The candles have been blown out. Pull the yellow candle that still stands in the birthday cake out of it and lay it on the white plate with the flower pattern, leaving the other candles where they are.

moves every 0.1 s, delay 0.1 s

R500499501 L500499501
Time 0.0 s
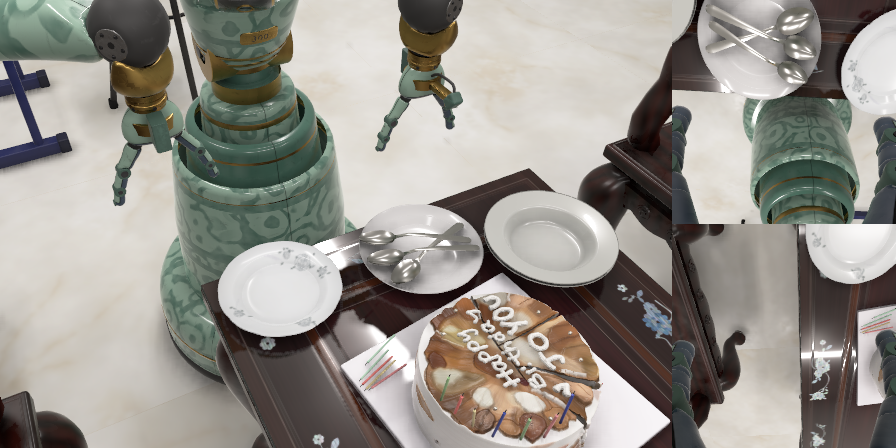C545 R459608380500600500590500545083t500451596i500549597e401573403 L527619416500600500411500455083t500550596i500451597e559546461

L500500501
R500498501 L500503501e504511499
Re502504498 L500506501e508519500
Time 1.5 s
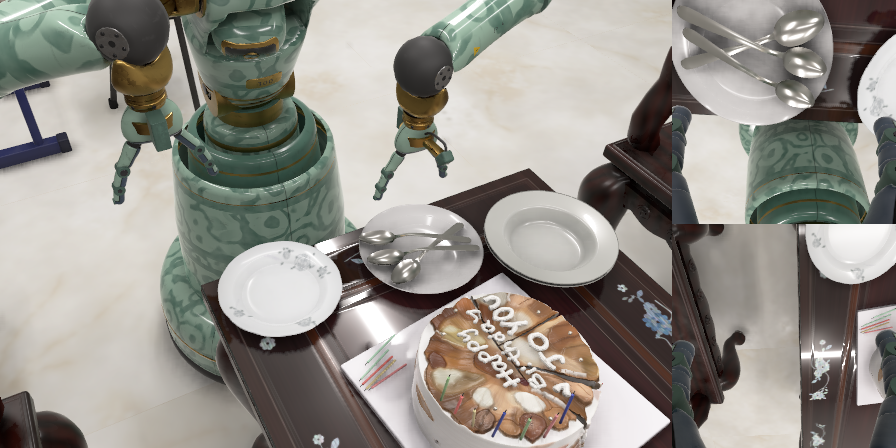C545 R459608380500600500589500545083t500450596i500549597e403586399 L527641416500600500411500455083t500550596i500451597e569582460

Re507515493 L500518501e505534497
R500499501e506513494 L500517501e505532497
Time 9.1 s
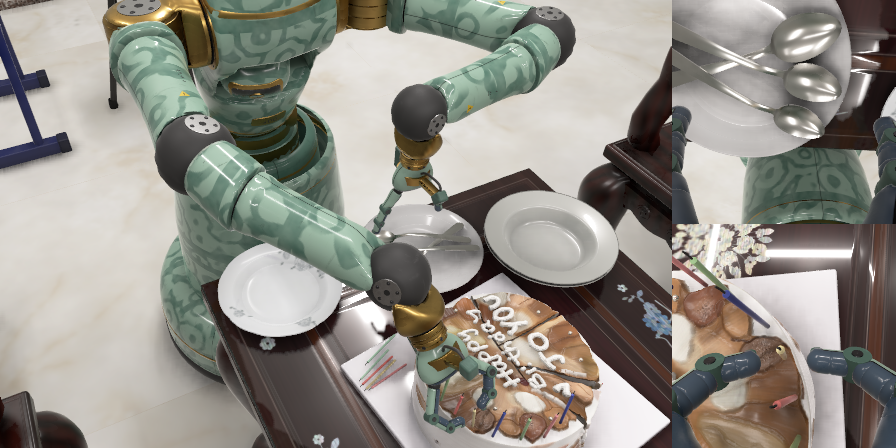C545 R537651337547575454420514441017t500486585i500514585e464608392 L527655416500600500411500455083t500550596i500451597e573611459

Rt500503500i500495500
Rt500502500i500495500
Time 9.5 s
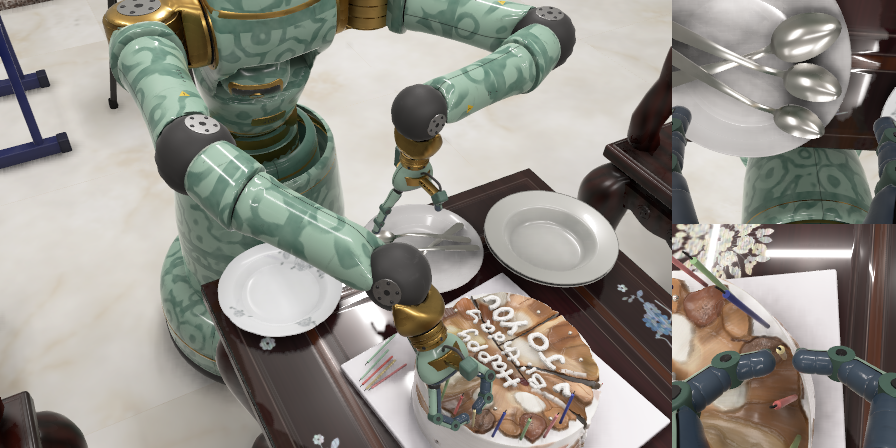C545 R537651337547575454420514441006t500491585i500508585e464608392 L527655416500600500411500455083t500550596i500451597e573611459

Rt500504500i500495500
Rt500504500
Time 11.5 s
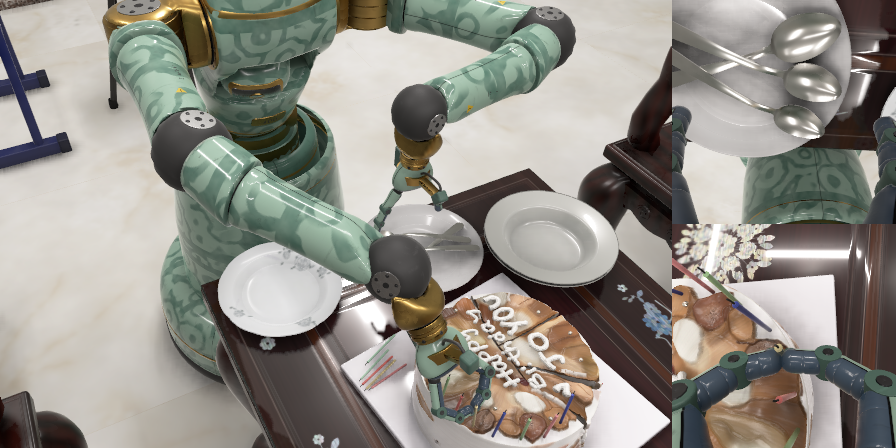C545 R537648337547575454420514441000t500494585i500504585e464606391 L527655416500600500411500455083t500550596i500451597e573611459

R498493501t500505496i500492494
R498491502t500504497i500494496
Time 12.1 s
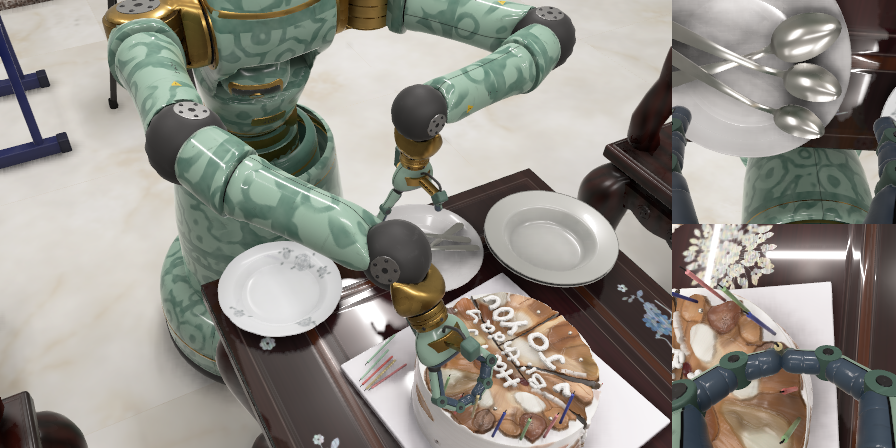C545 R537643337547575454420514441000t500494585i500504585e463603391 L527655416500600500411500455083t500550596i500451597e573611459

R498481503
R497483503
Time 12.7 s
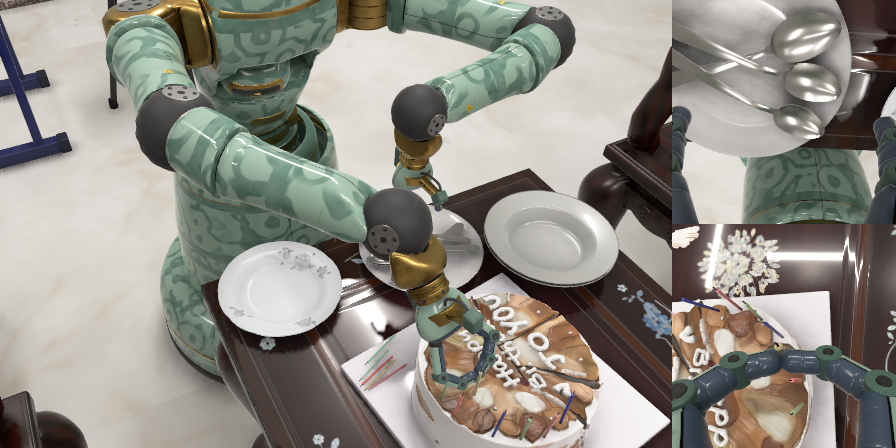C545 R536634338547575454420514441000t500494585i500504585e461599391 L527655416500600500411500455083t500550596i500451597e573611459

hold
hold
R496491504501500501500
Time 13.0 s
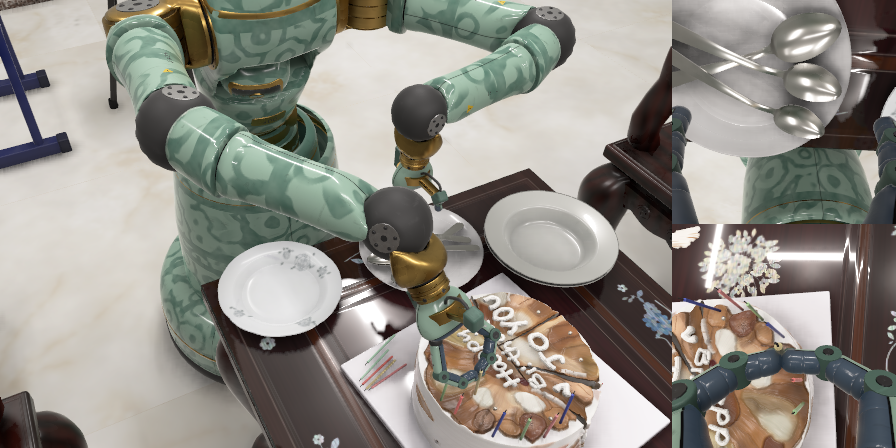C545 R536634338547575454420514441000t500494585i500504585e461599391 L527655416500600500411500455083t500550596i500451597e573611459

R493483507503500503500
R487480515507499506500
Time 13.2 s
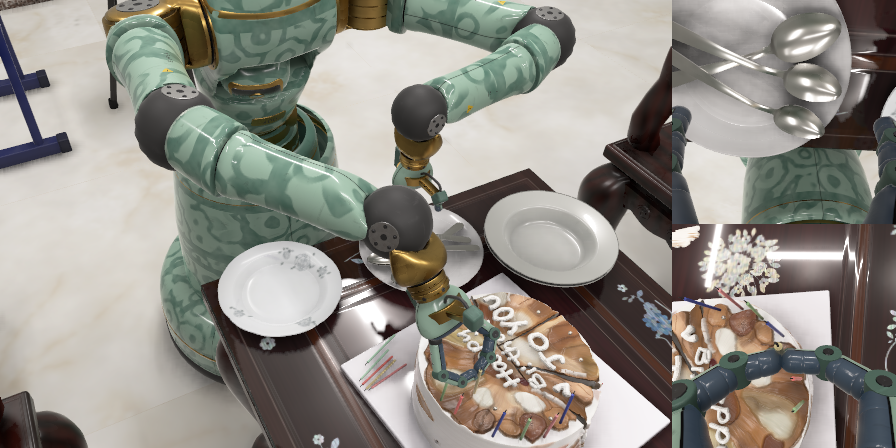C545 R536633338547576455420514441000t500494585i500504585e461598391 L527655416500600500411500455083t500550596i500451597e573611459

R482480523510499509500
R477485528512499511500
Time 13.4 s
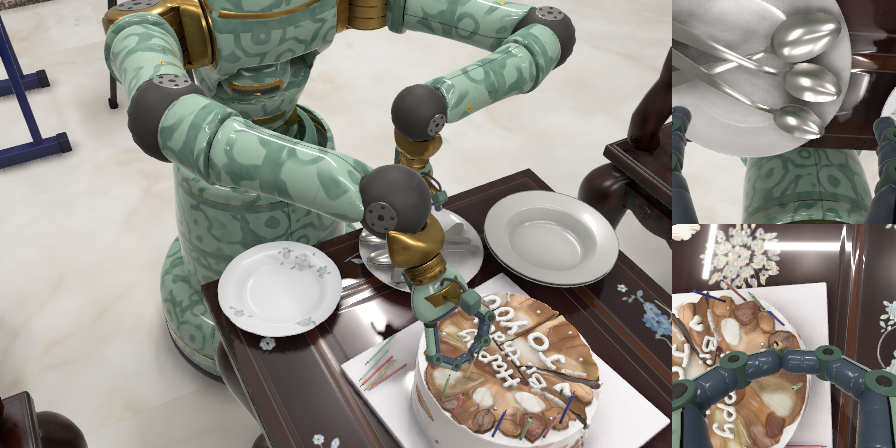C545 R533628341544580459420514442000t500494585i500504585e459595391 L527655416500600500411500455083t500550596i500451597e573611459

R475492530513499511500
R474498530513499512500
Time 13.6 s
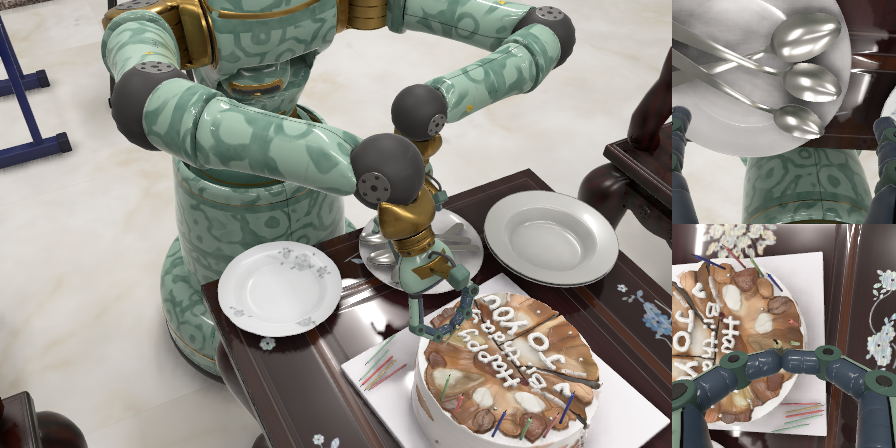C545 R529625347538586466419512442000t500494585i500504585e456591391 L527655416500600500411500455083t500550596i500451597e573611459

R474502530513499512500
R475506530514498512500e490494500
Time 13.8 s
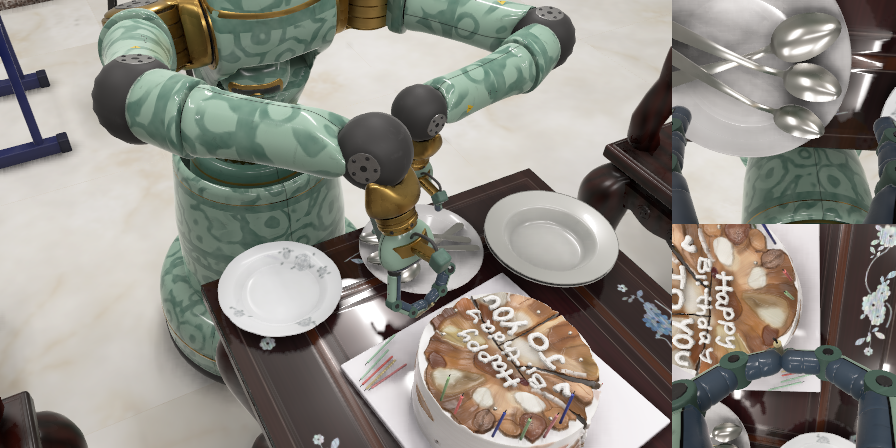C545 R523625354530592475419511443000t500494585i500504585e452589391 L527655416500600500411500455083t500550596i500451597e573611459

R475508530514498513500e490497500
R475510529513499513500
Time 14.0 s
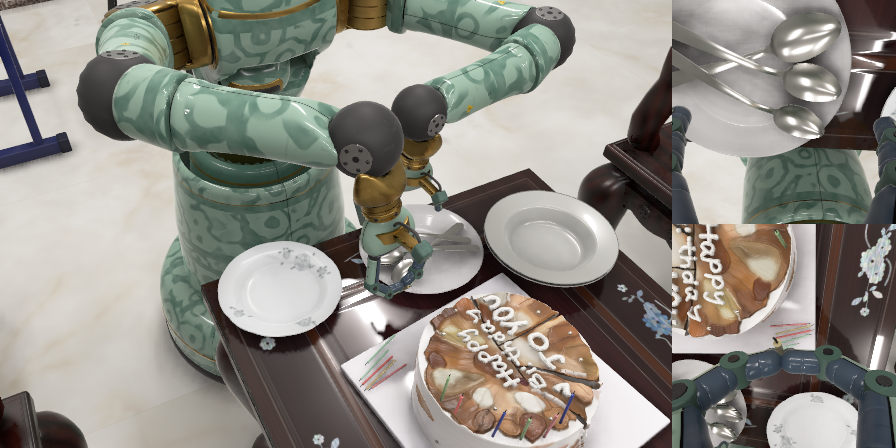C545 R519626359524595483419510443000t500494585i500504585e449587391 L527655416500600500411500455083t500550596i500451597e573611459

R475513530513499512500
R475517530514499512500
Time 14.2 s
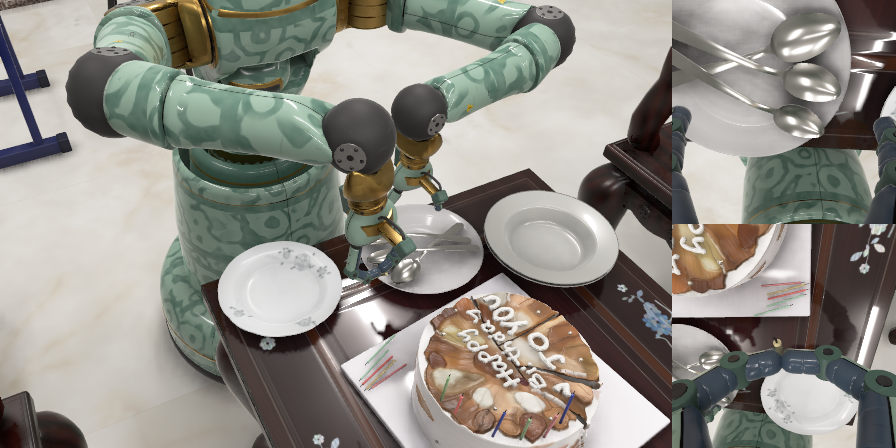C545 R512629367513599495418508443000t500494585i500504585e447587390 L527655416500600500411500455083t500550596i500451597e573610459

R475518529514499512500
R475521529513499512500
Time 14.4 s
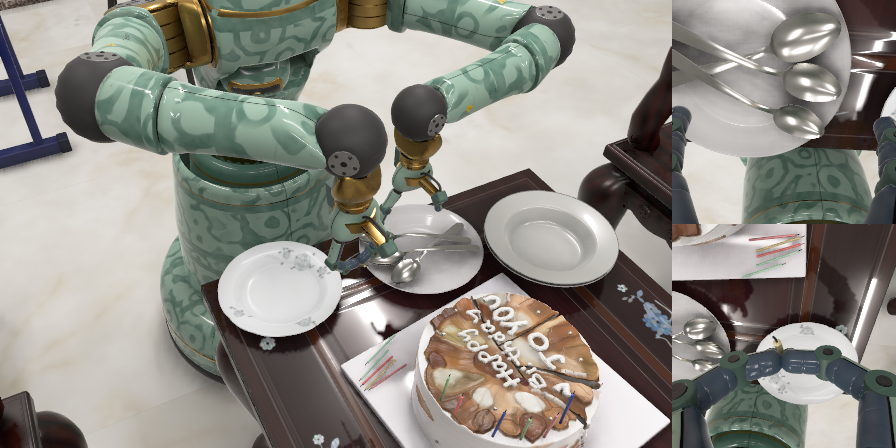C545 R507632373504600506418506443000t500494585i500504585e444589390 L527655416500600500411500455083t500550596i500451597e573611459

R475524530513498512500
R475529530513498512500e496514496
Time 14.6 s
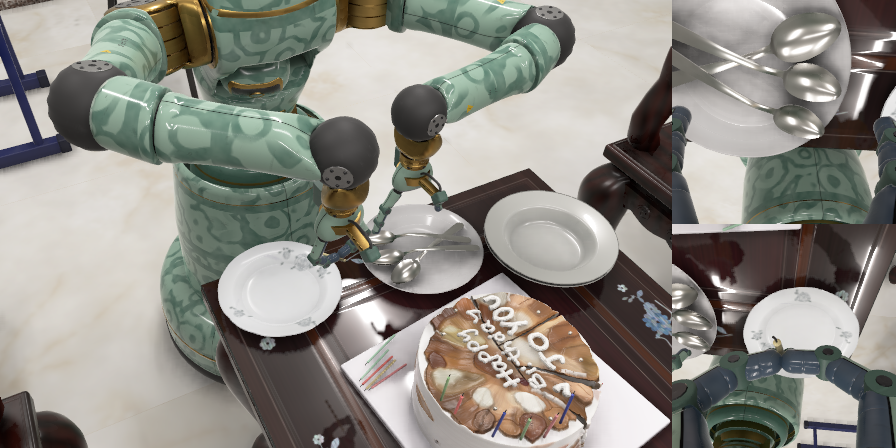C545 R501637380495599516418505443000t500494585i500504585e442591389 L527655416500600500411500455083t500550596i500451597e573611459

R476532529513499512500e495514497
R477536527512499511500
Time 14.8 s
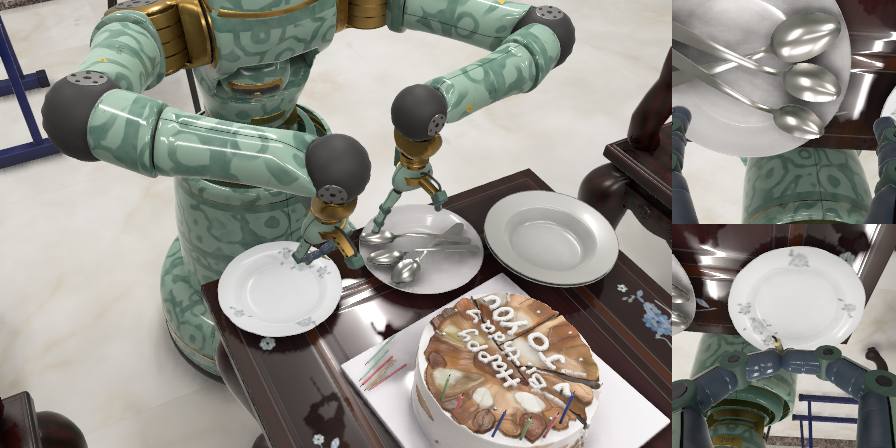C545 R496643387486596525419503442000t500494585i500504585e440593388 L527655416500600500411500455083t500550596i500451597e573611459

R479538524511499510500
R483539520509499508500
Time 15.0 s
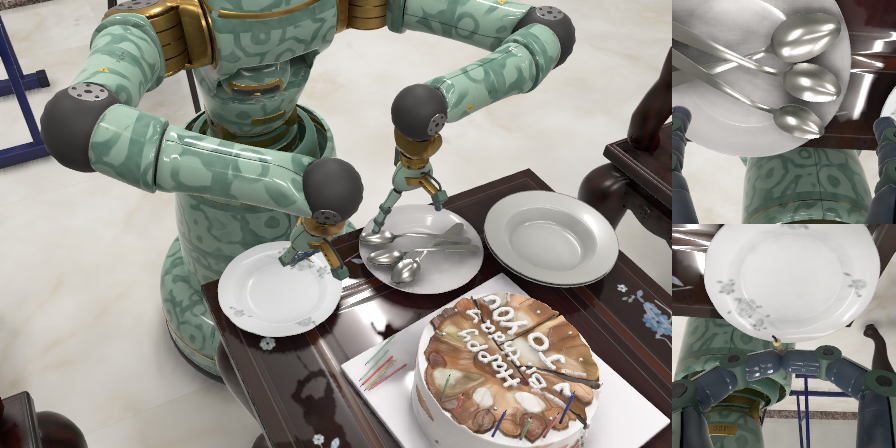C545 R491651393477591534419502442000t500494585i500504585e439597387 L527655416500600500411500455083t500550596i500451597e573611459

R487537516507499506500
R491530511504500504500
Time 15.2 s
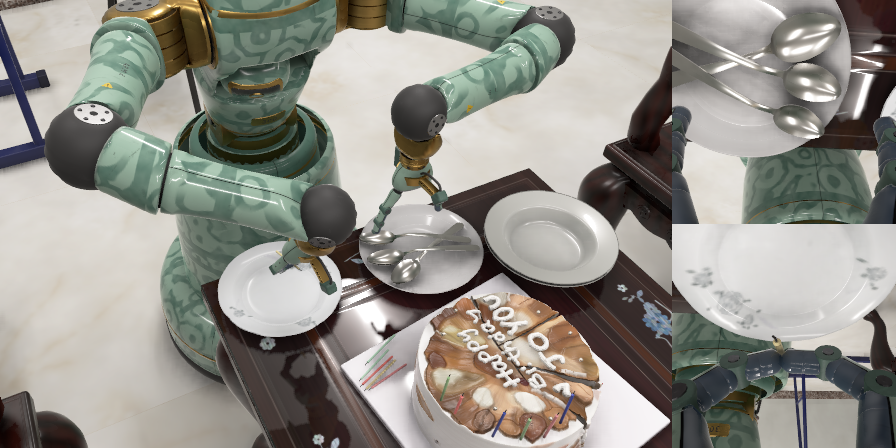C545 R487660397472587540419501441000t500494585i500504585e439602387 L527655416500600500411500455083t500550596i500451597e573611459

R495521506502500502500
R498510503501500501500
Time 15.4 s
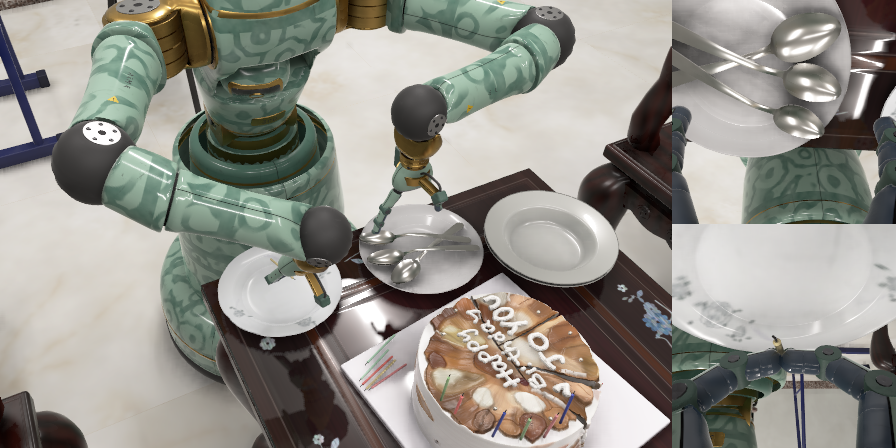C545 R485667400469584543419500441000t500494585i500504585e440607386 L527655416500600500411500455083t500550596i500451597e573611459

hold
hold
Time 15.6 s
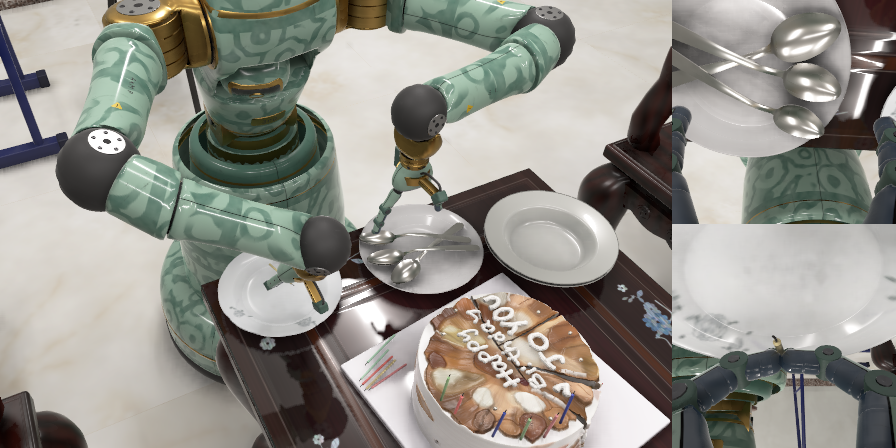C545 R484669400468584544419500441000t500494585i500504585e440608386 L527655416500600500411500455083t500550596i500451597e573611459

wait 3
R500500500
hold
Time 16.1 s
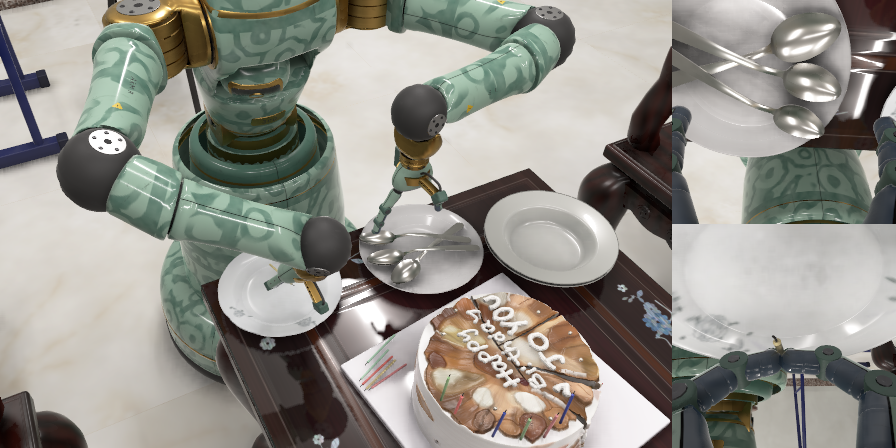C545 R485669400468584544419500441000t500494585i500504585e440608386 L527655416500600500411500455083t500550596i500451597e573611459

R500499500
R500499500
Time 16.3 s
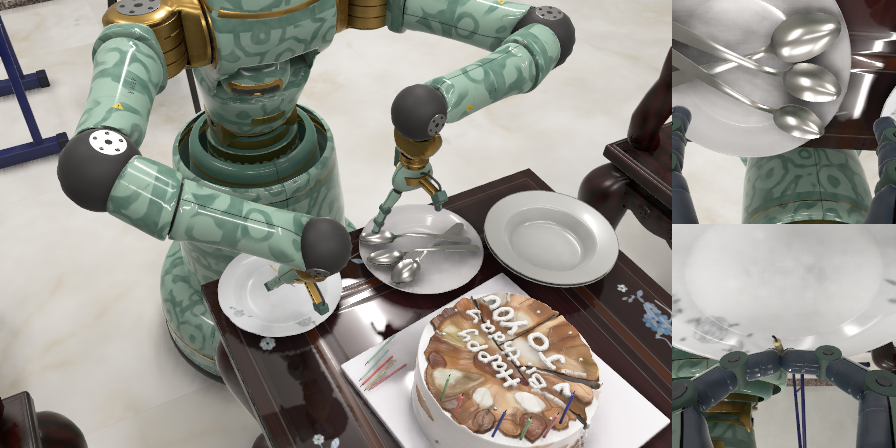C545 R485670400468584544419500441000t500494585i500504585e440609386 L527655416500600500411500455083t500550596i500451597e573611459

hold
R500500501
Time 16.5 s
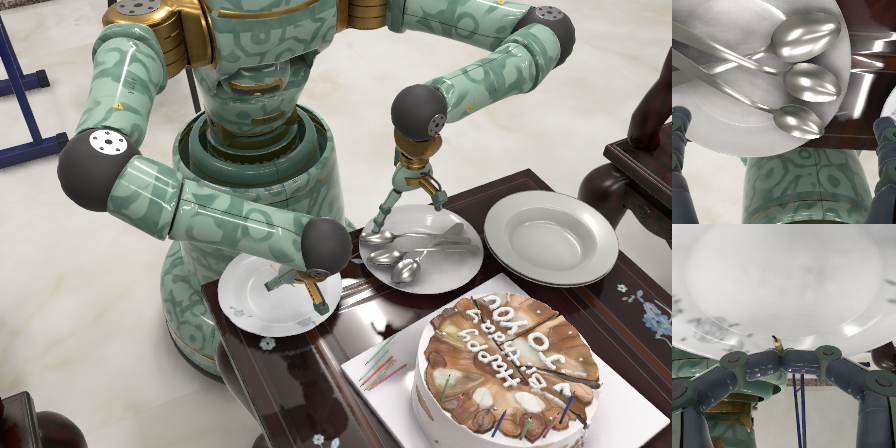C545 R485669400468584544419500441000t500494585i500504585e440608386 L527655416500600500411500455083t500550596i500451597e573611459

R499504501
R499508501
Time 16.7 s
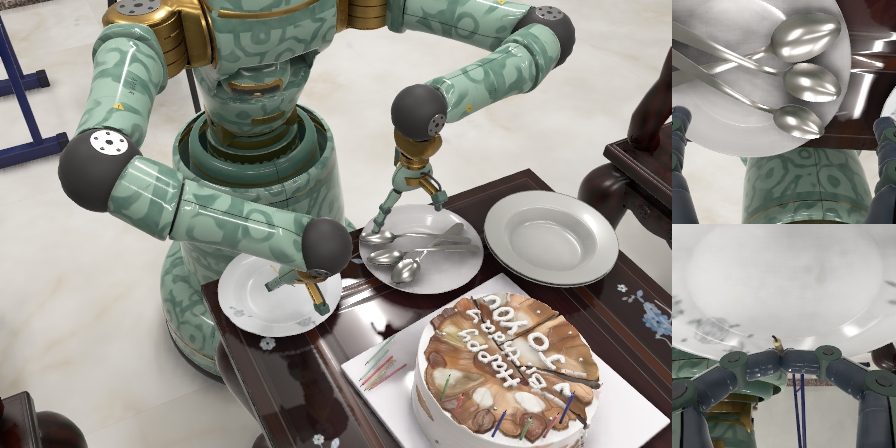C545 R485670400468584544419500441000t500494585i500504585e441609386 L527655416500600500411500455083t500550596i500451597e573611459

R500512501
R500515501
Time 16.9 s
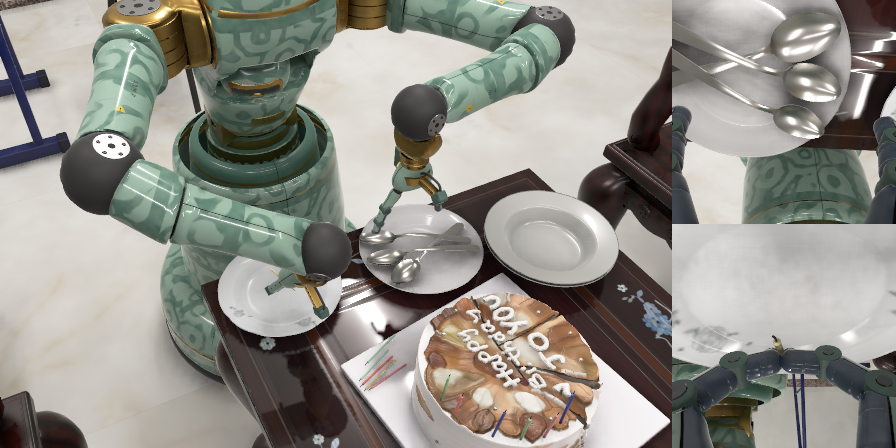C545 R485672400468584544419500441000t500494585i500504585e441610386 L527655416500600500411500455083t500550596i500451597e573611459

R499514500
R499512501500499500500
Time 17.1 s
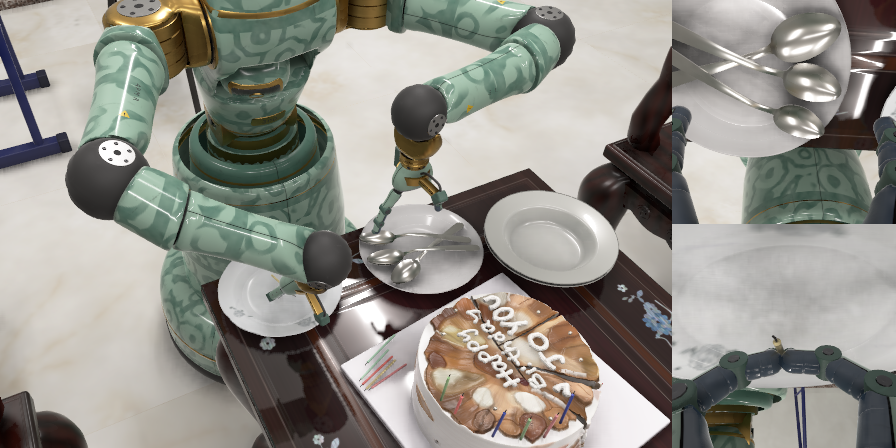C545 R485676400468584544419500441000t500494585i500504585e442612387 L527655416500600500411500455083t500550596i500451597e573611459

R500509501
R500505501
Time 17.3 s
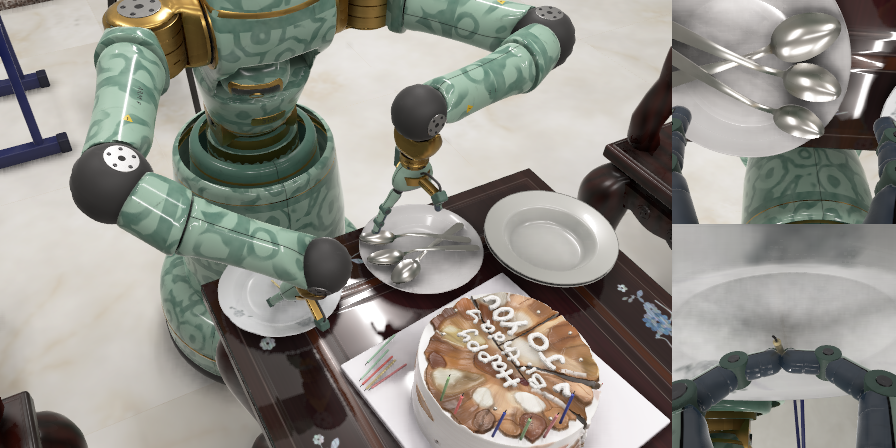C545 R485678400467584544420500440000t500494585i500504585e442613387 L527655416500600500411500455083t500550596i500451597e573611459

R499502501
hold
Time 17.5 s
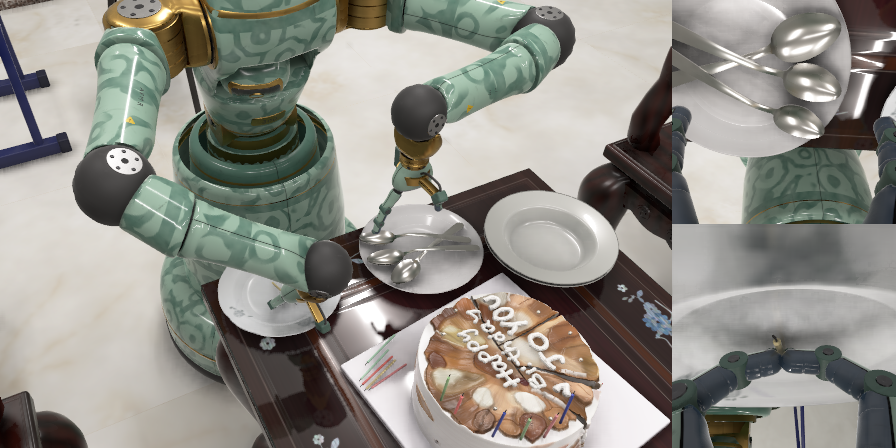C545 R485679400467584544420500440000t500494585i500504585e443614387 L527655416500600500411500455083t500550596i500451597e573611459

hold
R500499500
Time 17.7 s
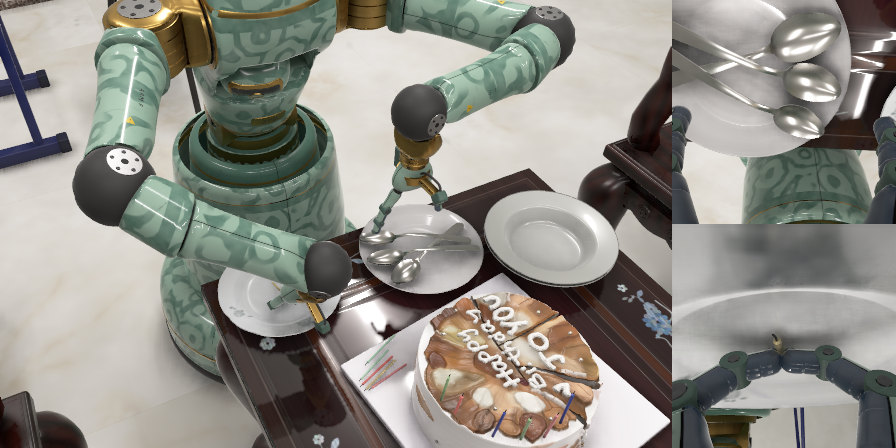C545 R485679400467584544420500440000t500494585i500504585e443614387 L527655416500600500411500455083t500550596i500451597e573611459

hold
Rt500503498i500495497
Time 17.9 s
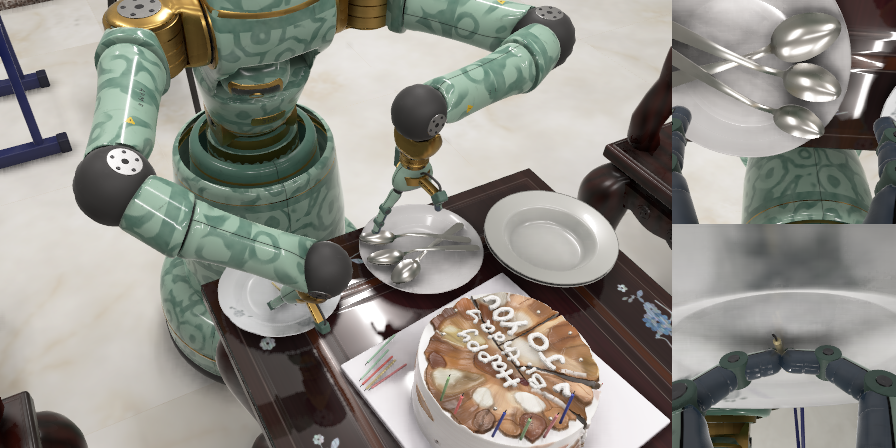C545 R485679400467584544420500440000t500494585i500504585e443614387 L527655416500600500411500455083t500550596i500451597e573611459

R499500501t500501499i500498499
Rt500499500i500501500
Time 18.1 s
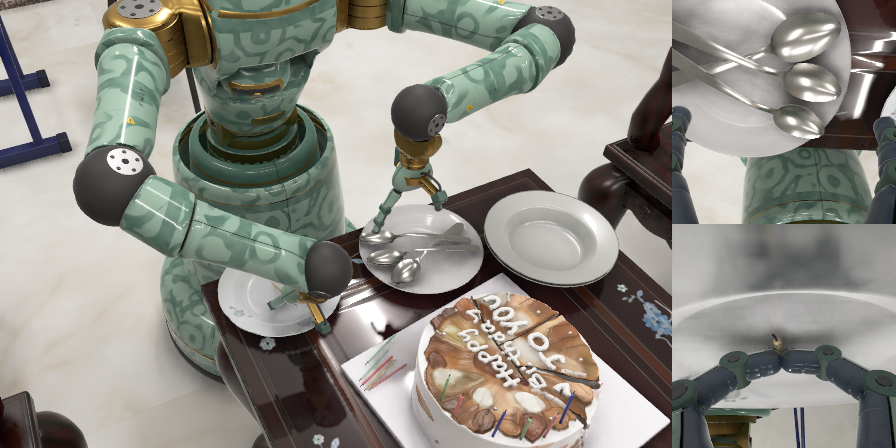C545 R485679400467584544420500440000t500494585i500504585e443614387 L527655416500600500411500455083t500550596i500451597e573611459

Rt500497500i500504500
Rt500494500i500507500
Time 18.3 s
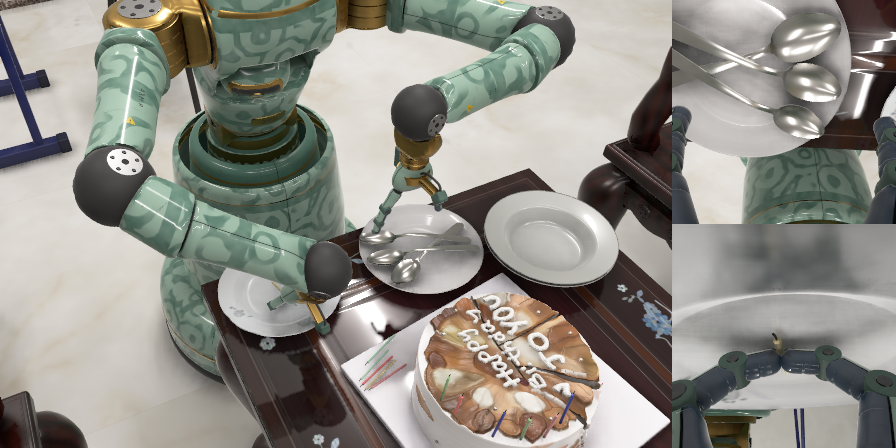C545 R485680400467584544420500440000t500493585i500504585e443614387 L527655416500600500411500455083t500550596i500451597e573611459

R500495500t500483500i500518500
R500490500t500482499i500521500e502492499
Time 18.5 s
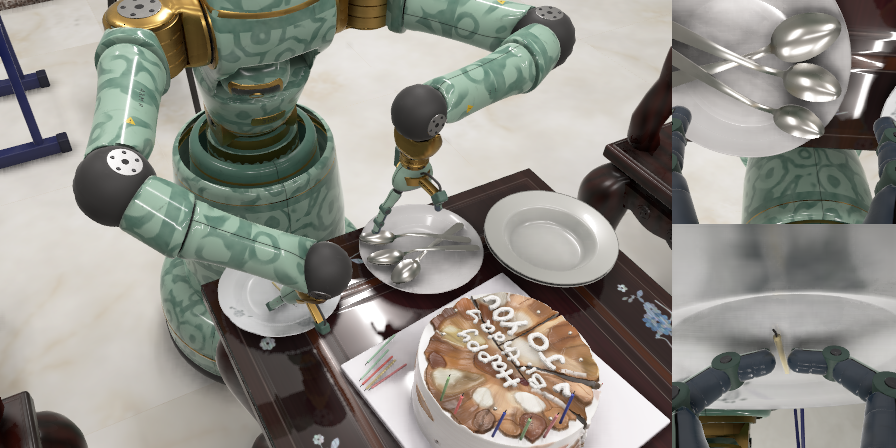C545 R485679400467584544420500440008t500489585i500508585e443614387 L527655416500600500411500455083t500550596i500451597e573611459

R500482500t500486499e499488499
R500475500
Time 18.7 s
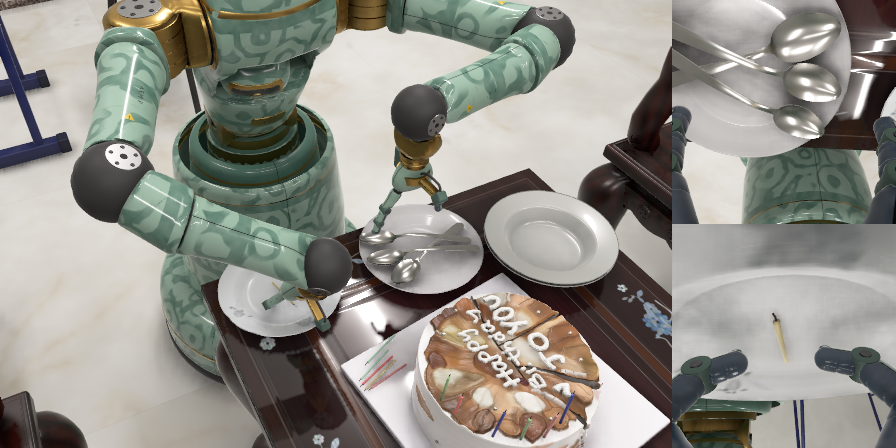C545 R485677400467584544420500440034t500476585i500521585e443613387 L527655416500600500411500455083t500550596i500451597e573611459

R501468499
R502465498
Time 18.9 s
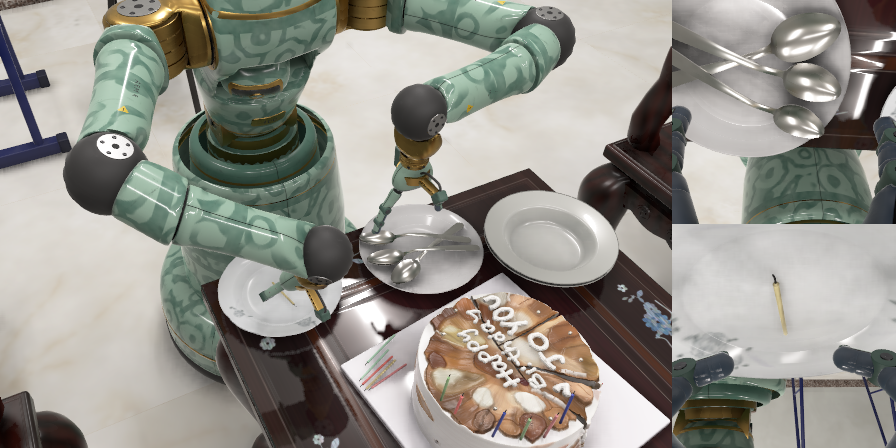C545 R485671400467584544420500440043t500473584i500527585e442610386 L527655416500600500411500455083t500550596i500451597e573611459

R502466498
R502470498
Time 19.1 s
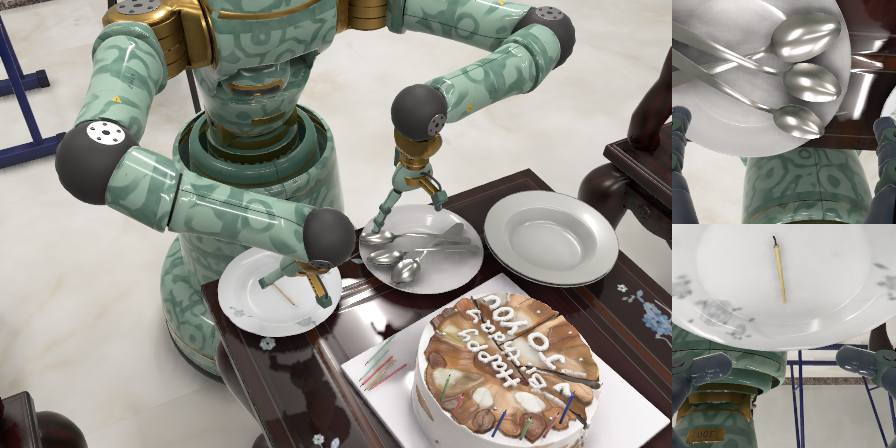C545 R485665399467584544420500440044t500472584i500527585e441606386 L527655416500600500411500455083t500550596i500451597e573611459

R502476498
R501483498
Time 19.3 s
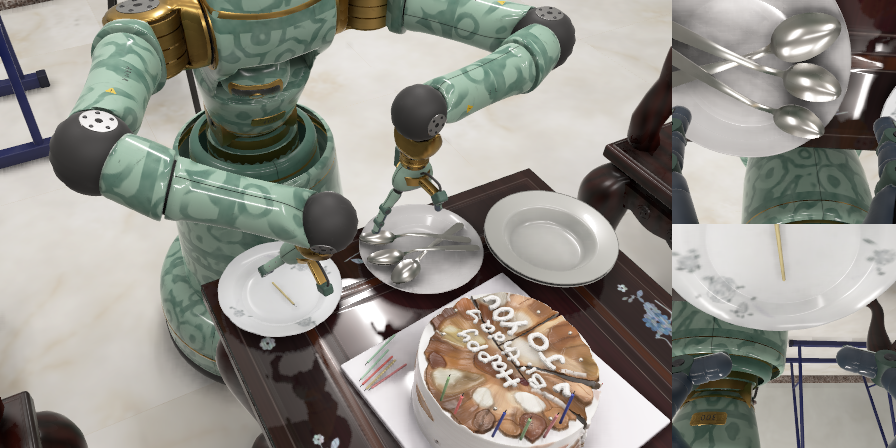C545 R486657398467584544420500440044t500472584i500527585e440603387 L527655416500600500411500455083t500550596i500451597e573611459

R500491499
hold
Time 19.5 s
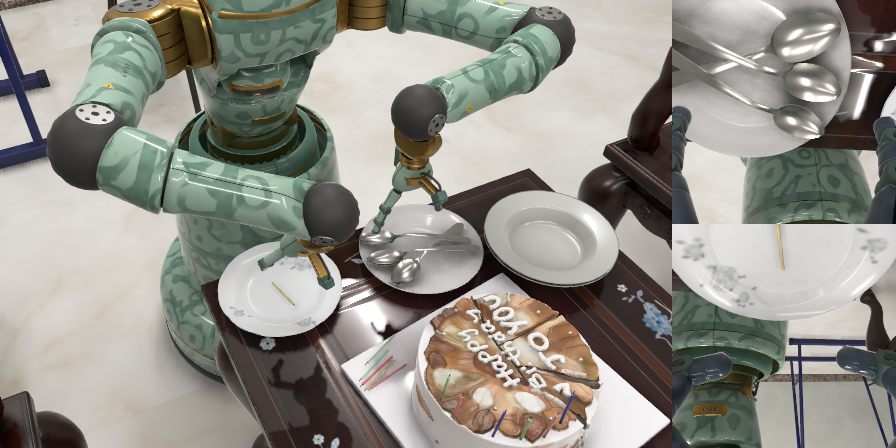C545 R486654398467584544420500440044t500472584i500527585e440601387 L527655416500600500411500455083t500550596i500451597e573611459

hold
hold
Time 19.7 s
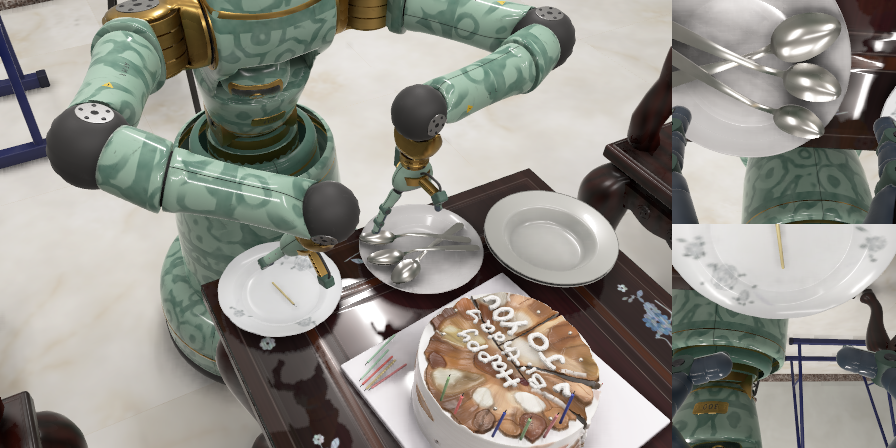C545 R486654398467584544420500440044t500472584i500527585e440601387 L527655416500600500411500455083t500550596i500451597e573611459

hold
hold
